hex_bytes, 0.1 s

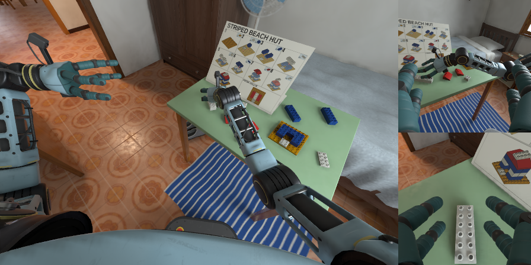R 60 468 570, -17 56 81, 98 0 21, 52, tips 19 -34 131, 19 34 131, -19 34 131, -19 -34 131. L -233 230 336, 98 13 17, 20 -21 -96, 112, tips 19 66 131, 19 -66 131, -19 -66 131, -19 66 131. Base. Camera 1260, 0 81 58, 100 0 0

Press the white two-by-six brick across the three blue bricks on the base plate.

7BF80583F80080080089E800800800800800800800800800800800800800800800800800800000800800800800800800800800800800800800800800800
